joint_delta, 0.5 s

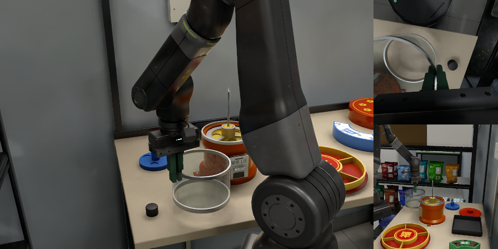R joints 18 23 114 0 43 21, 355 -165 913, 0 0 -100, 63 77 0, 4. Torso joints 437. Camera 35 536 1364, 35 -86 -38, -93 -37 -3

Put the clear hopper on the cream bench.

R498547512494446521522
